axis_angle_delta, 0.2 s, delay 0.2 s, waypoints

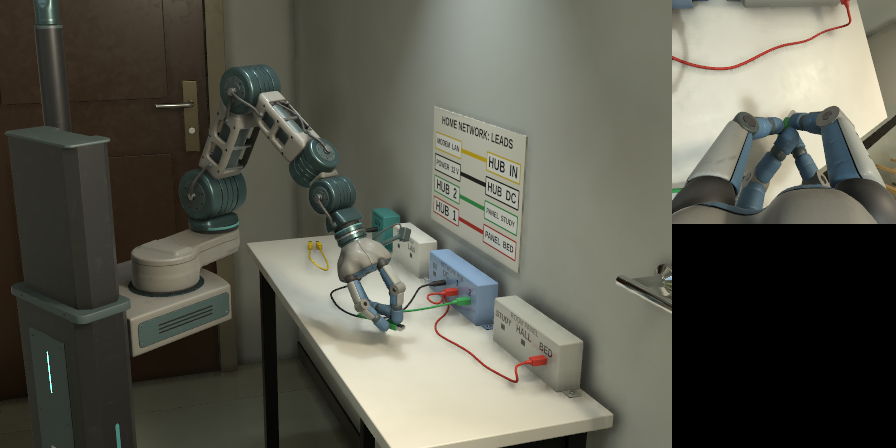R 224 -459 59, -4 -56 -83, -100 6 0, 10, tips 0 -14 158, 23 0 157, 0 16 160, 12 0 137. Base. Camera -942 -1349 666, 72 63 -28, 66 -75 0

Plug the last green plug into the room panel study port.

position: 0.2 -3.1 -0.1; rotation: -0.08 -0.01 1.00 17.1; gripper: 0.0; thumb: 0.0 0.5 -0.2; index: 0.1 0.0 0.0; middle: 0.0 -0.9 -0.4; ring: 0.0 0.0 0.0
base: 0.0 0.0 0.0
